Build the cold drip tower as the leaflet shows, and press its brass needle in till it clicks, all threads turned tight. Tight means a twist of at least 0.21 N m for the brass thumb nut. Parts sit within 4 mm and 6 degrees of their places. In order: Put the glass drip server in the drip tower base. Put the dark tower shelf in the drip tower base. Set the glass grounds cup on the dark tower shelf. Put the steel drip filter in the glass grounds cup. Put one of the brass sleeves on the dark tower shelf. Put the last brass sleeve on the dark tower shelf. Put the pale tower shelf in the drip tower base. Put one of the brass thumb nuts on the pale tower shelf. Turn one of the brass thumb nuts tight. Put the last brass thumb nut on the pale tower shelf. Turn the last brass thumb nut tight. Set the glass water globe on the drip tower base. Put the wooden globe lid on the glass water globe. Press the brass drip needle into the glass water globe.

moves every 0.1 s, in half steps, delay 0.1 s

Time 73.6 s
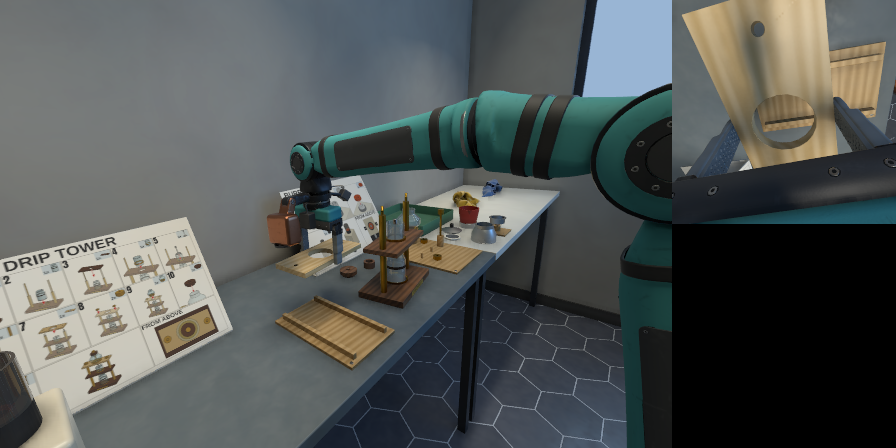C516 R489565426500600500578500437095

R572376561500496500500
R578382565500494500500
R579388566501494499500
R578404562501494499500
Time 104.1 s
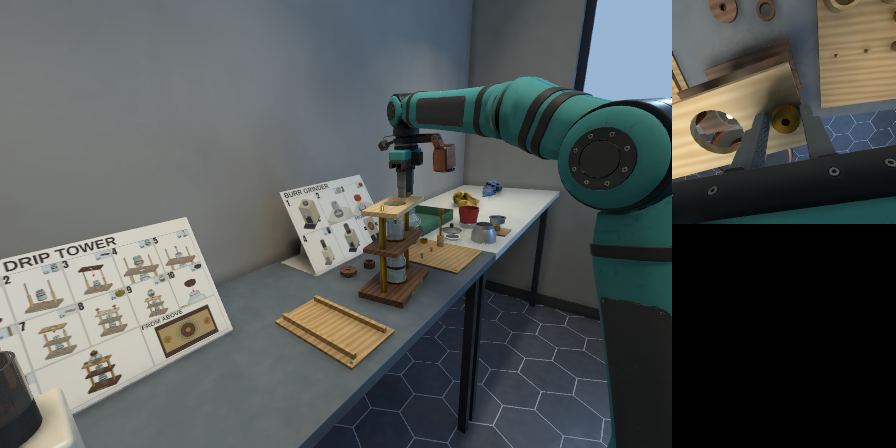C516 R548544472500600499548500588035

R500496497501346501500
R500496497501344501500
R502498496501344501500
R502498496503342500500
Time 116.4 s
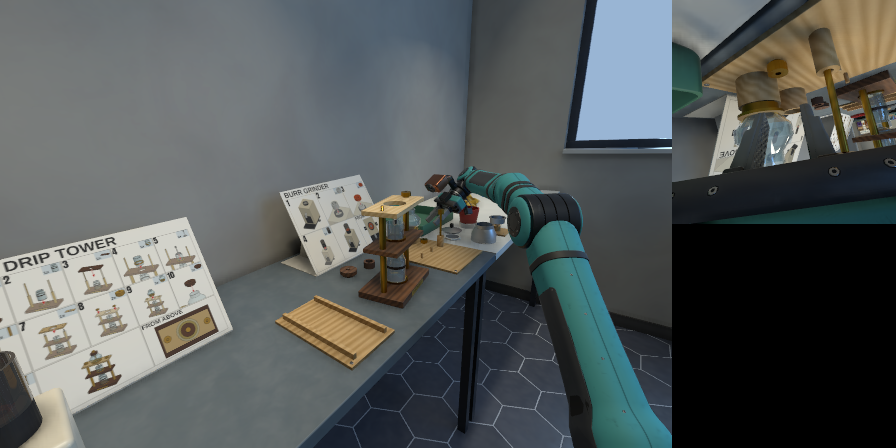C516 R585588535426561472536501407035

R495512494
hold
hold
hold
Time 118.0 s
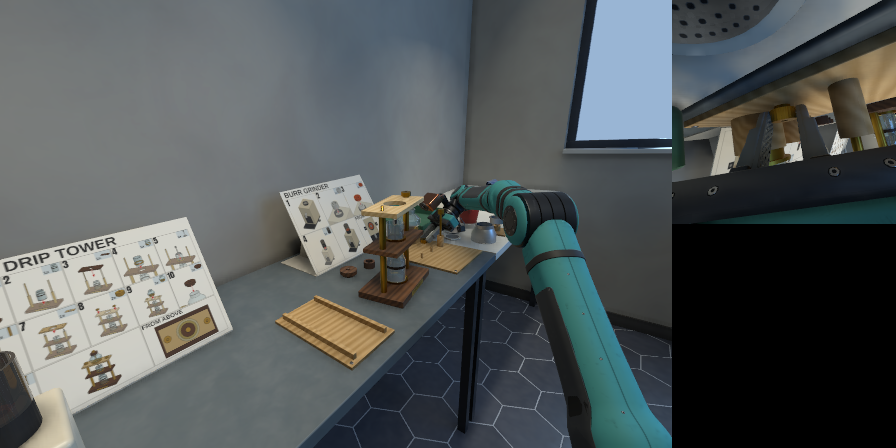C516 R579603533426560471537500407026

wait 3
R508474500
R517452504
R528426507
R535412512
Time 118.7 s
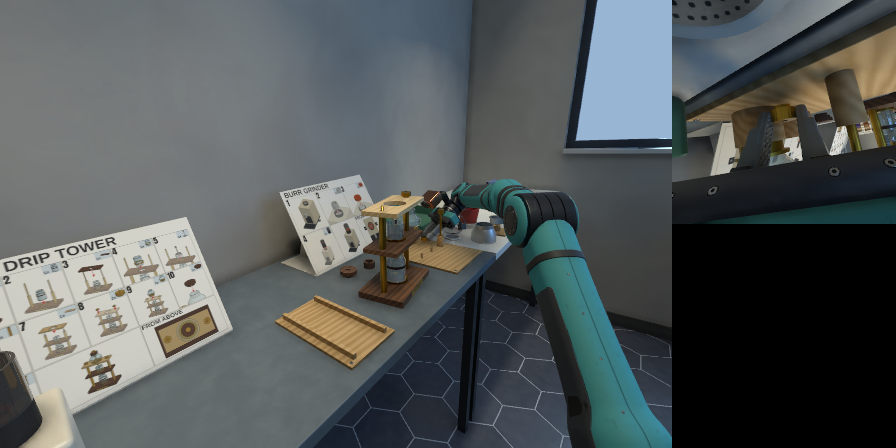C516 R581598534426560471537500407026

R536402513500502500500
R535394512500504500500
R527380508500512497500
R514366501503518494500
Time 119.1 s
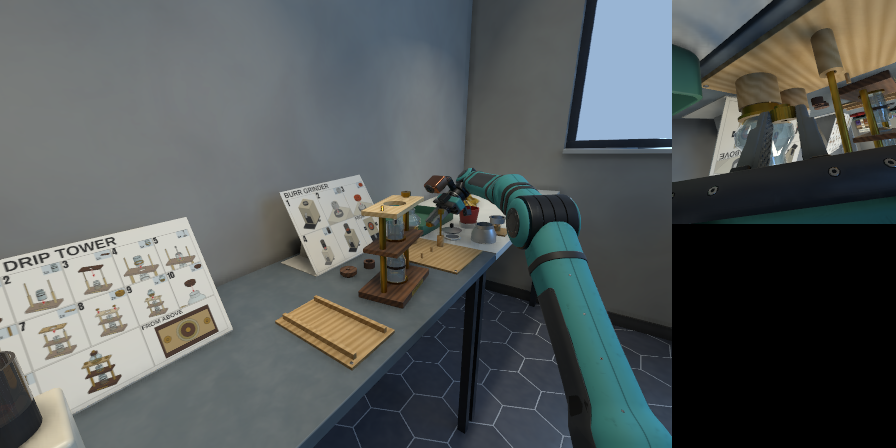C516 R586583536426561472535500406026

R495362483503520494500
R476366459503516494500
R456386431503506497500
R444402405500498500500
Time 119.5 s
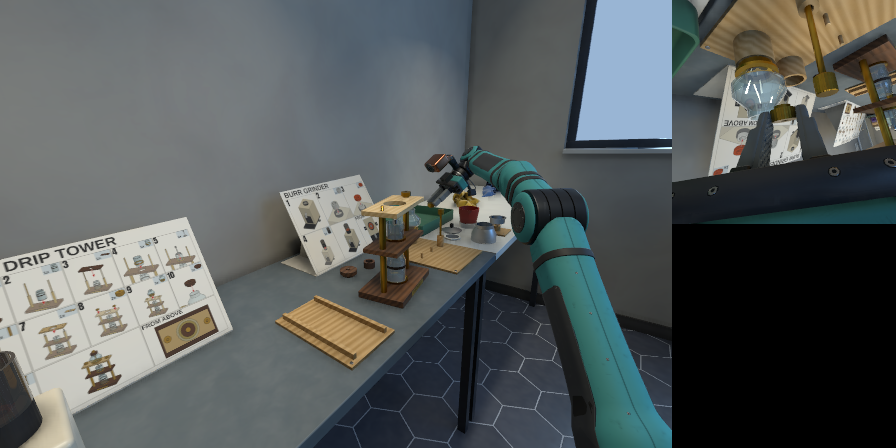C516 R584563532426563479527500404026

R434418389500490503500
R432424381500488503500
R429428378500486503500
R429428378500486503500
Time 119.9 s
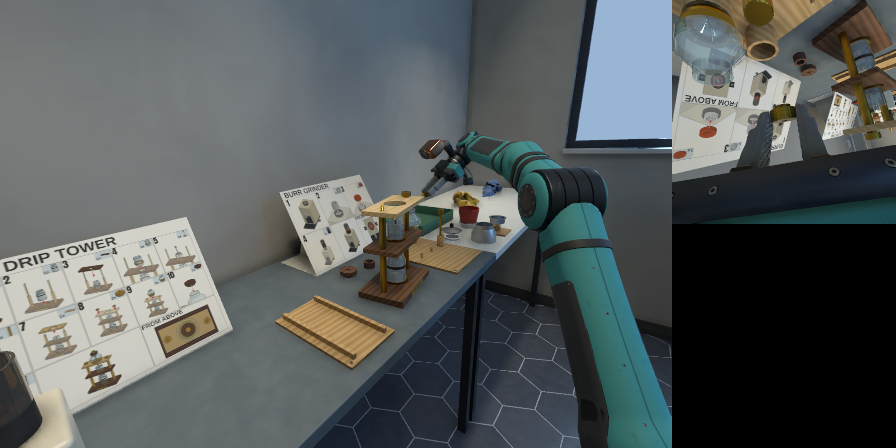C516 R575552518426563476531500405026

R431430376498486504500
R429430378498484504500
R431432376497484503500
R429434378499484501500
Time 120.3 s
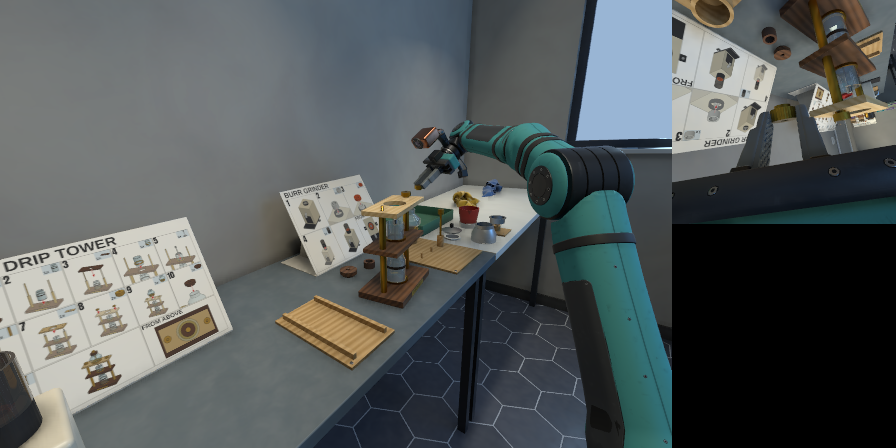C516 R563541497427561469539500408026

R428440373499484501500
R427448372500484503500
R424458369500482503500
R424468369499482501500
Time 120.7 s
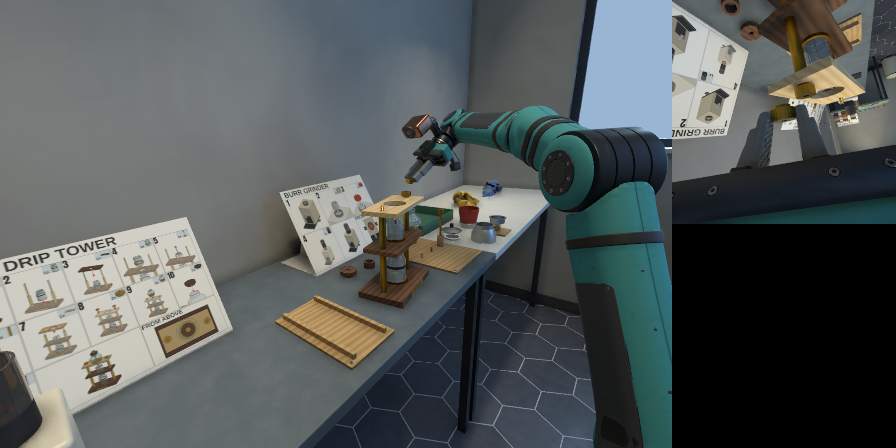C516 R551533478429560463547501412026

R421476369500480500500
R421482369500480500500
R421484366500480500500
R423486368500480500500
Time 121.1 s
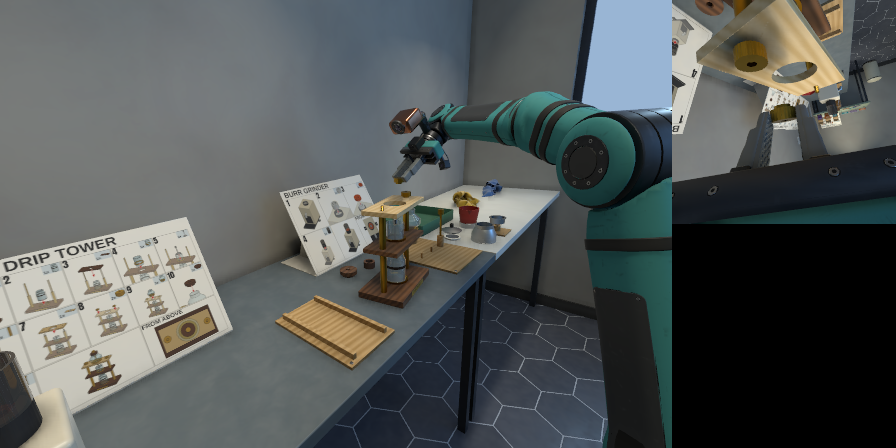C516 R539530459434560456556500417026

R428486376500480500500
R434490389500482500500
R451500417500486500500
R466508442
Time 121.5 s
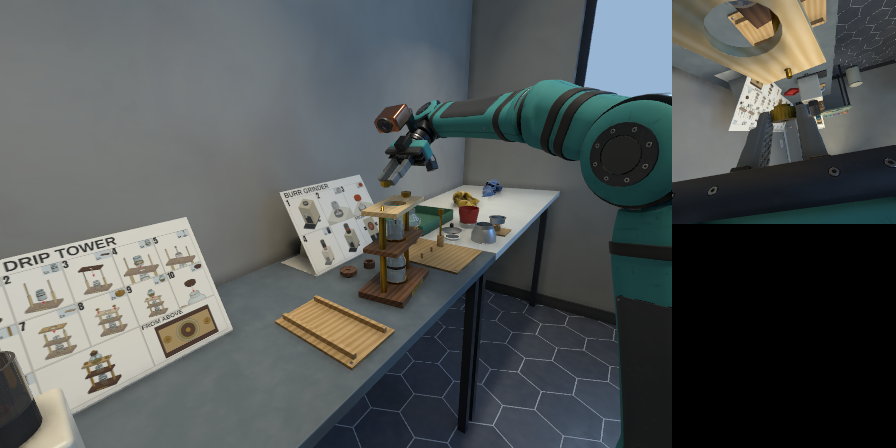C516 R528529441438561450563500423026

R483510467
hold
hold
hold
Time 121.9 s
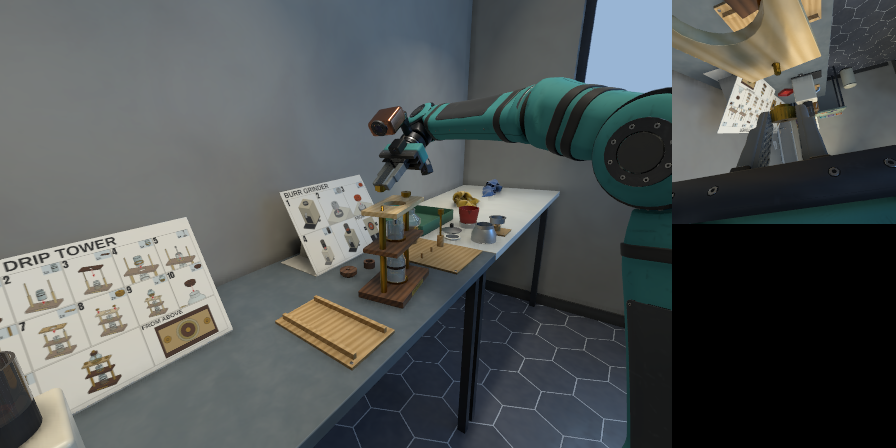C516 R526531437439560449565500424026

hold
R502510496
R503524497
R503534497
R504536496
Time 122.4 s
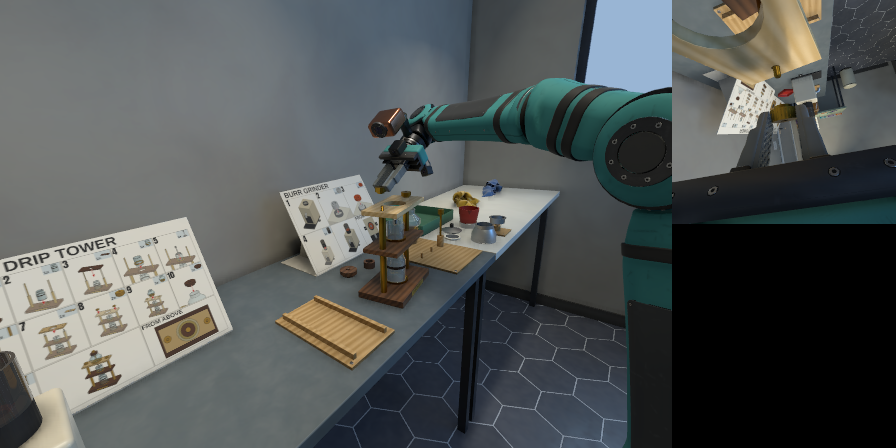C516 R526533437439560449565500424026

R502534496
R502532496
R500530497
R500526497
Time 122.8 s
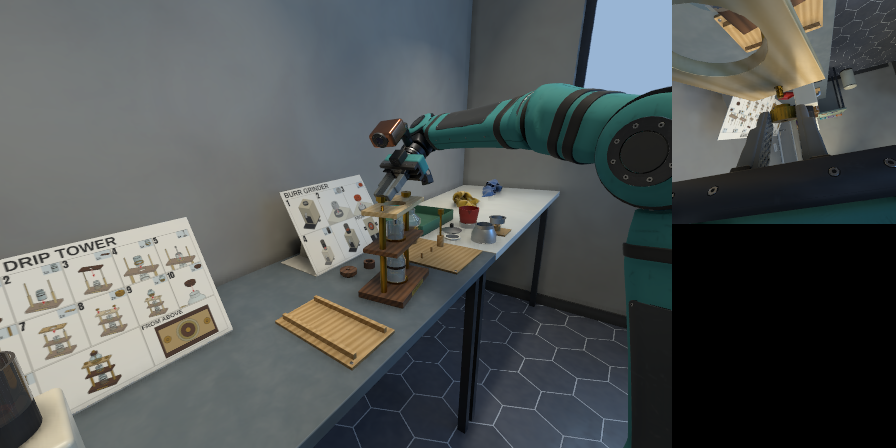C516 R526539437439560449565500424026

R500518497
hold
hold
R499500496500500500500
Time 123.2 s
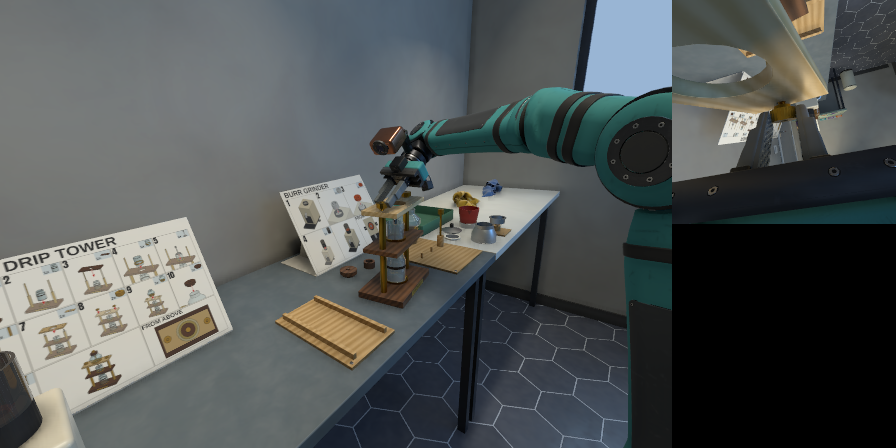C516 R526542437439560448565500424026

hold
hold
R500498497
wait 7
R500498497500500500516
hold
hold
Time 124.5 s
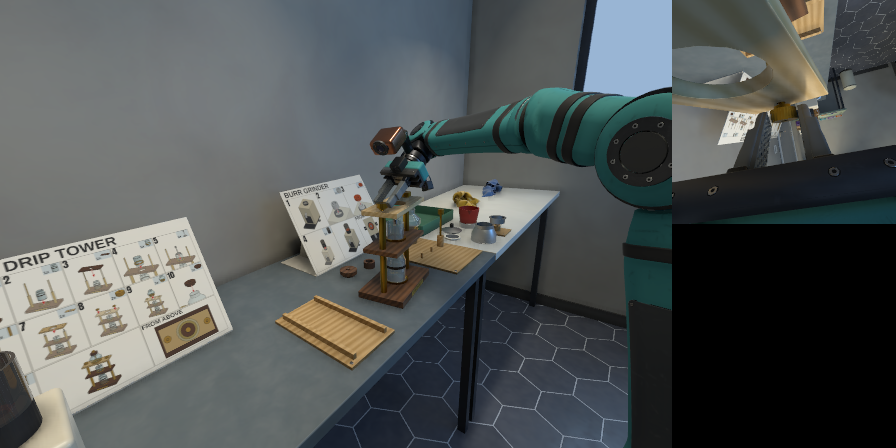C516 R526542437439560448565500424042

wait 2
R502498496504498496500
R499498496510494491500
R497500494518490481500
R497500494524488473500
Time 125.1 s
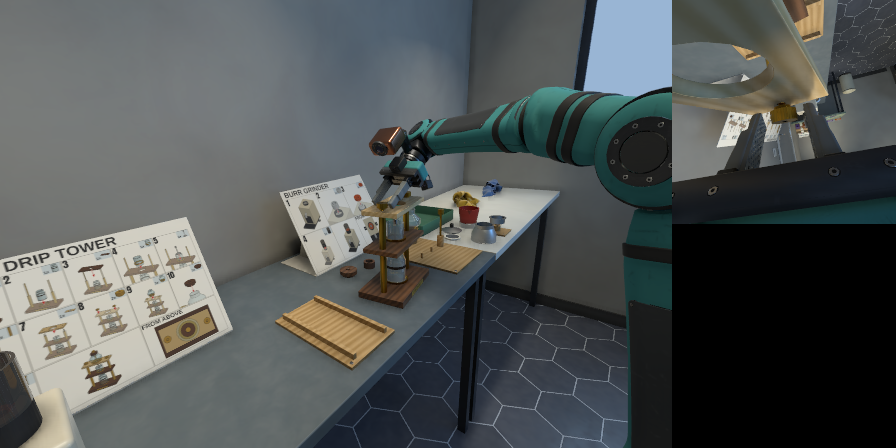C516 R526542437443564449567500425042

R499500496530486467500
R499498496536484465500
R502498496538484465500
R500498497538484465500
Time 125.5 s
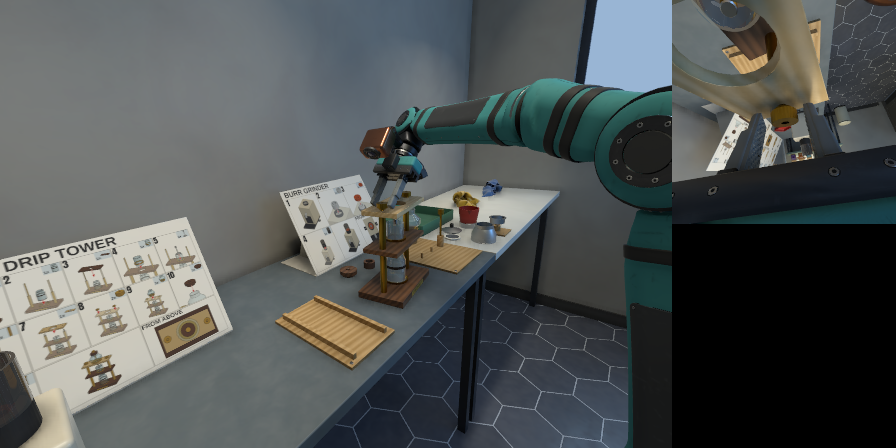C516 R526542437459581458572500431042

R502500496540484466500
R501502499540482466500
R501500499541482468500
R501500499541484468500
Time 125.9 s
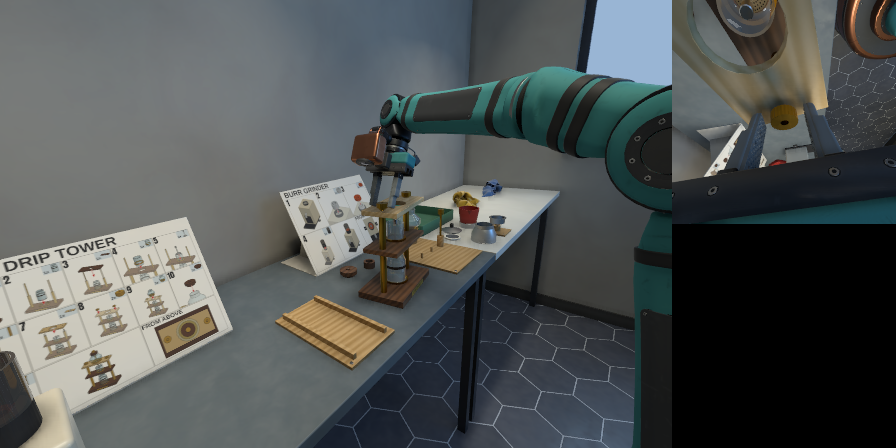C516 R526543437478594473578500438042

R503500497541484471500
R501500499540486472500
R501500499535486476500
R501498499528490483493
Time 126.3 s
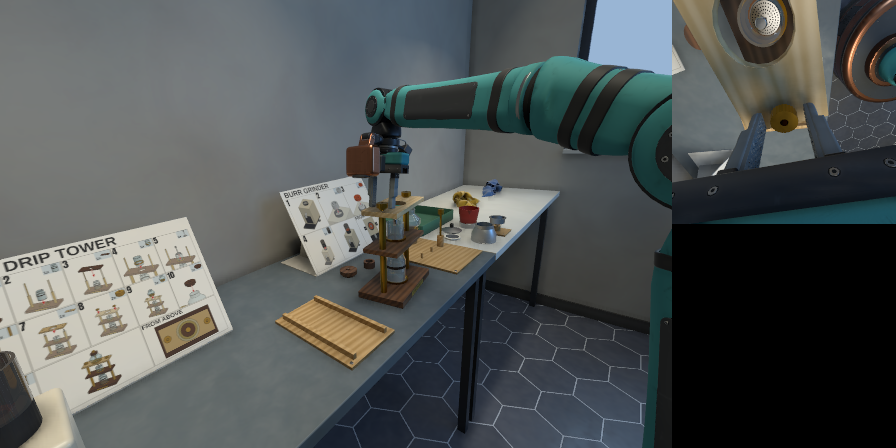C516 R526544437495600492583500444042

R500498497519470488500
R501498499512440495500
R500498497506410497500
R501498499503392500500
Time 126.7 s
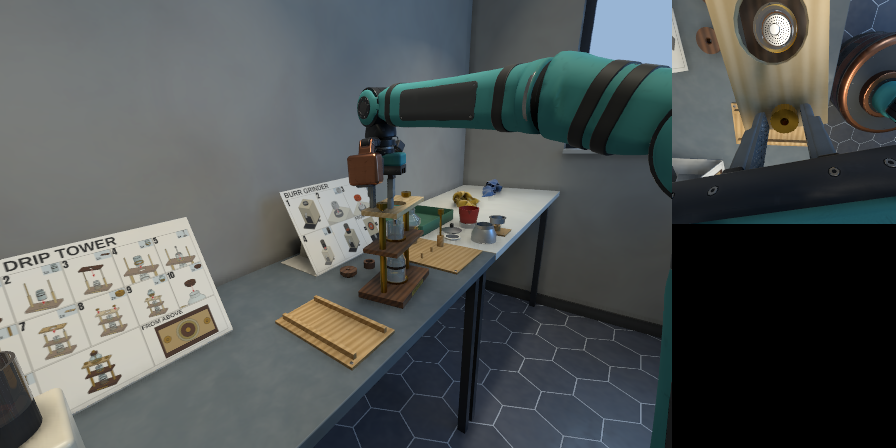C516 R526544437500600500594500466035

R500496497500406500500
R500496497500438500481
R500496497500498500500
R500498497500564500500
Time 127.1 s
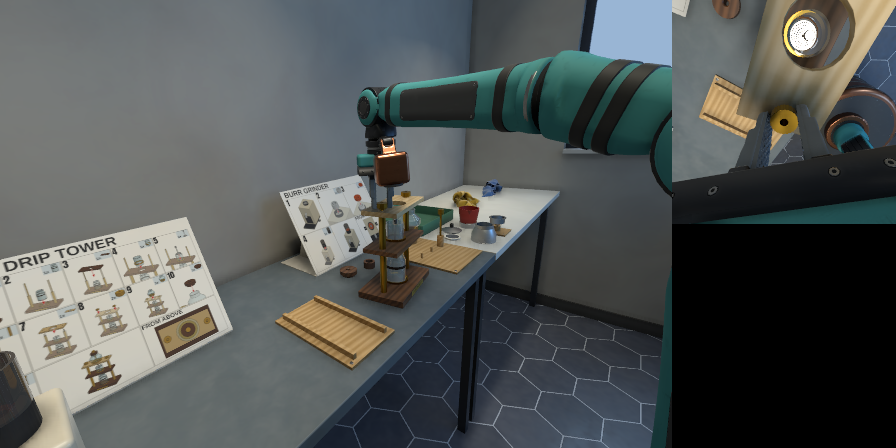C516 R526544437500600500600500504027

R500498497500614500500
R500498497500642500500
R500498497500654500500
R500498497500658500500
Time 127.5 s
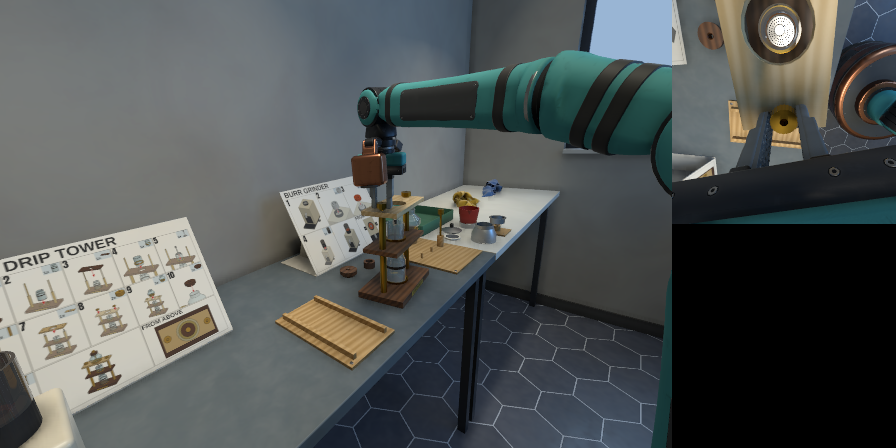C516 R526544437500600500582500443027

R500498497500658500500
R500498497500658500500
R500498497500656500500
R500496497500656500500
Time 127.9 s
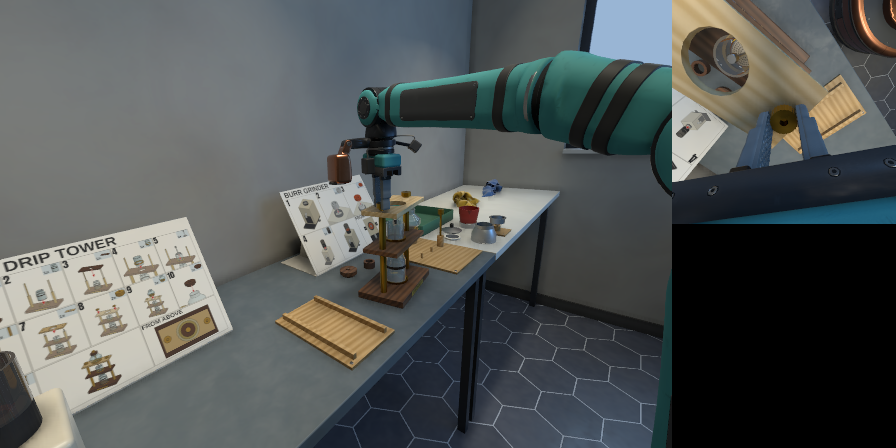C516 R526544437500600500513500401027

R500496497500656500500
R500496497500658500500
R499496496500658500500
R499496496500658500500
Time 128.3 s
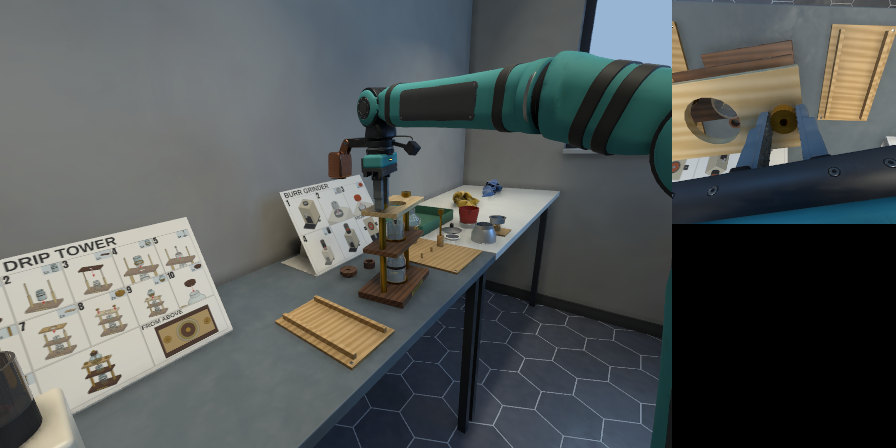C516 R526544437500600500435500424027

R499496496500658500500
R499496496500656500500
R499496496500656500500
R499496496500656500500
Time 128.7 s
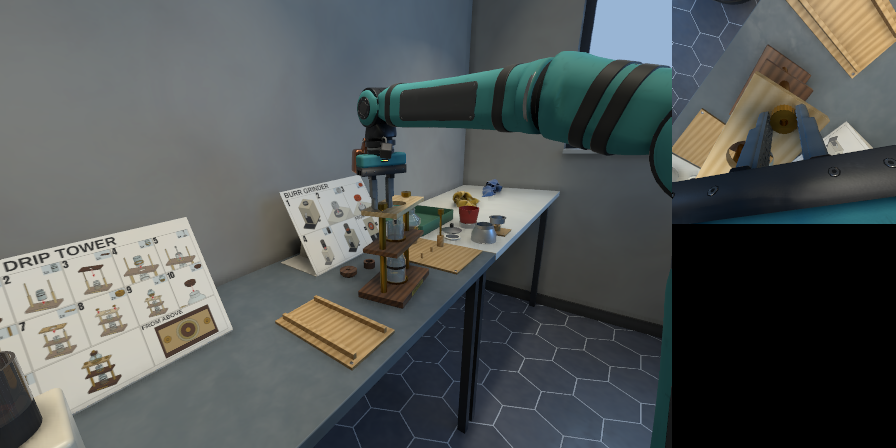C516 R526544437500600500400500497027

R499496496500658500500
R499496496500658500500
R499496496500658500500
R499496496500658500500
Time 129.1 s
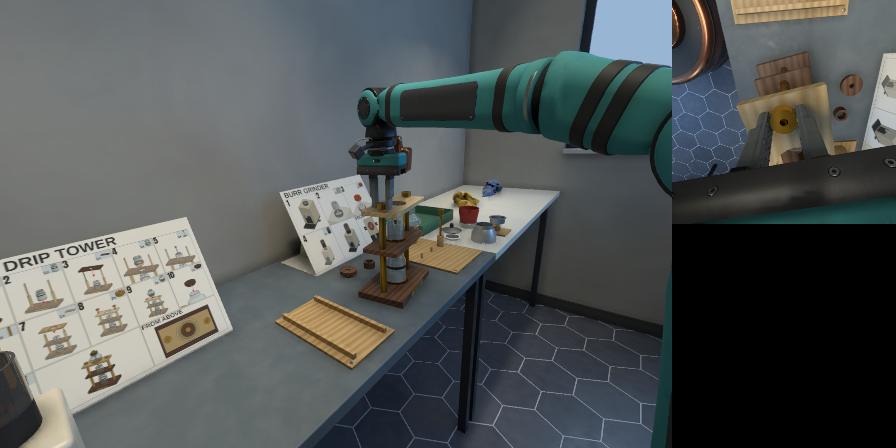C516 R526544437500600500423500564027

R499496496500656500500
R499496496500656500500
R499496496500656500500
R499496496500656500500
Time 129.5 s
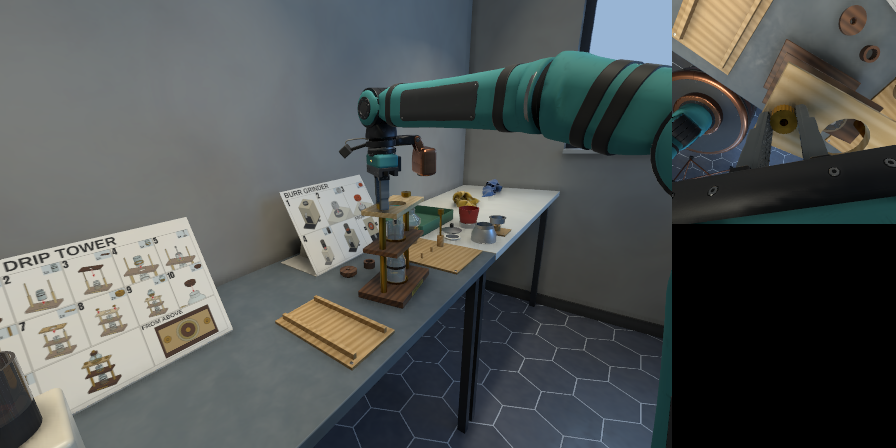C516 R526544437500600500506500600027

R499496496500628500500
R499496496500584500500
hold
hold
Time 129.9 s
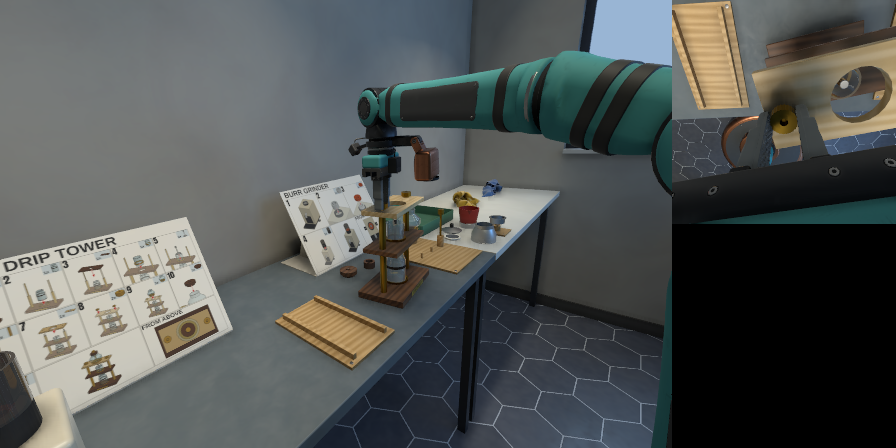C516 R526544437500600500558500581027

hold
hold
R500498497
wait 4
R500498497500500500500
hold
hold
hold
R500496497500456500510
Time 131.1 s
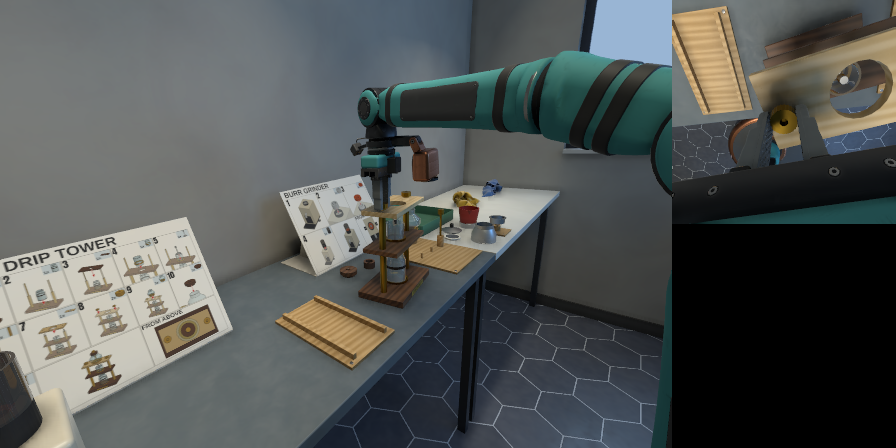C516 R526544437500600500560500580027

R499496496500410500508
R499496496500370500500
R500496497500354500500
R500496497500346500500
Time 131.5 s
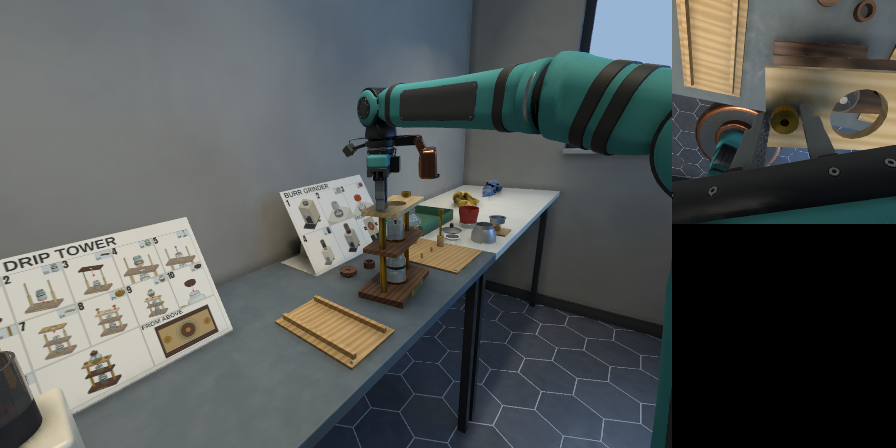C516 R526544437500600500510500599035

R500496497501344501500
R500496497501342501500
R500496497501344501500
R500498497501344501500
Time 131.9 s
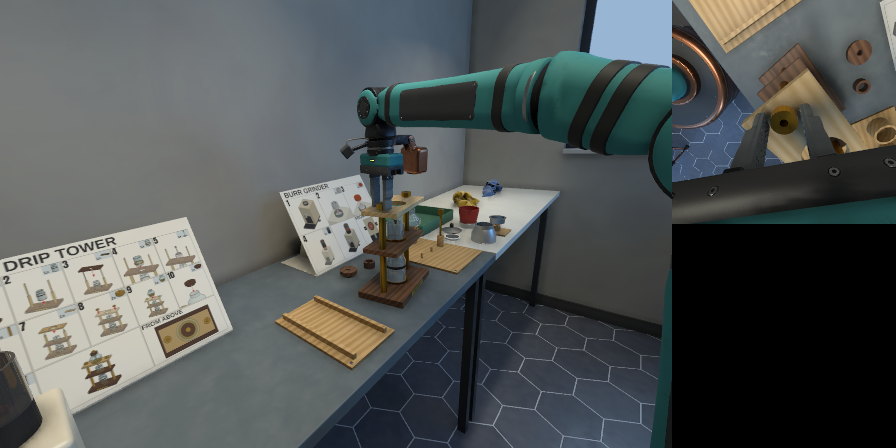C516 R526544437500600499433500575035

R500498497501344501500
R502498496501342501500
R502496496503342500500
R502496496501342499500
